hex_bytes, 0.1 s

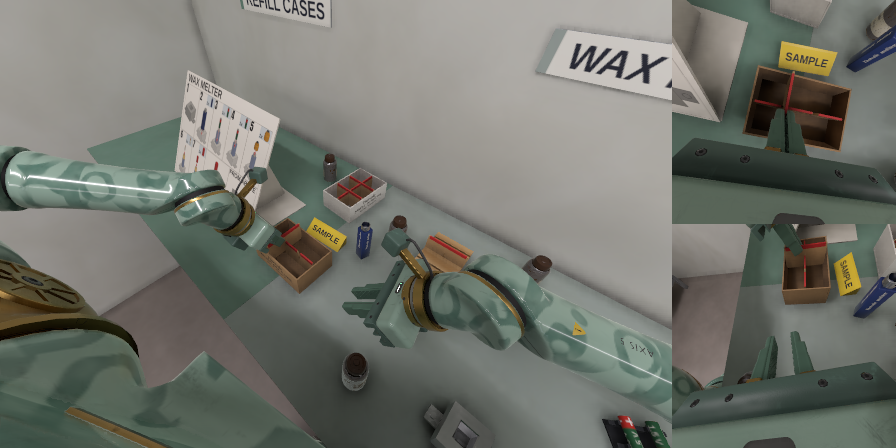R 32 399 209, -60 71 37, 52 -1 86, 20. L -127 439 371, 33 87 36, 73 0 -68, 2. Base. Camera 1363, 0 73 69, 100 0 0

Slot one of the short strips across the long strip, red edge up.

800800800800800800D107D9800847800800800FEF800800800
